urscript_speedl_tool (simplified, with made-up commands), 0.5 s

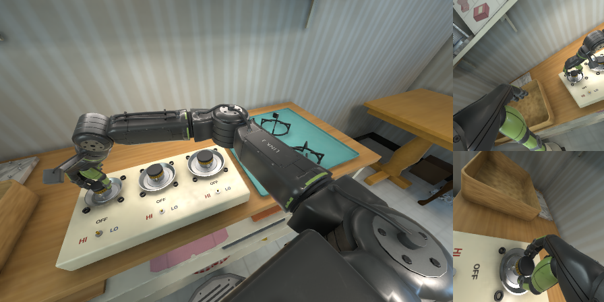R -387 387 265, -1 100 1, -99 -1 13, 43, tips 15 18 124, 24 76 125, 6 76 125, -10 41 60, -22 41 54. L -477 73 -44, 0 100 0, 52 0 -85, 96, tips 15 12 123, 21 -106 124, 4 -106 125, -13 -107 122, -28 -104 102. Base. Head -32 43. Camera 1361, 0 68 73, 100 0 0

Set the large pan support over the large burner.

right: speedl(in_tool([-0.003, -0.004, -0.016, 0.00, 0.00, 0.00]), a=5)
right: rq_move(130)
right: set_thumb([0.000, -0.004, 0.000])
right: set_index([-0.002, 0.004, 0.000])
right: set_middle([0.000, 0.004, 0.000])
right: set_ring([0.000, -0.001, 0.005])
right: set_little([-0.001, 0.001, 0.002])
left: speedl(in_tool([0.000, 0.000, 0.000, 0.00, 0.00, 0.00]), a=5)
left: rq_move(0)
left: set_thumb([0.000, 0.000, 0.000])
left: set_index([0.000, 0.000, 0.000])
left: set_middle([0.000, 0.000, 0.000])
left: set_ring([0.000, 0.000, 0.000])
left: set_little([0.000, 0.000, 0.000])
set_base([0.000, 0.000, 0.000])
set_head([0.00, 0.00])
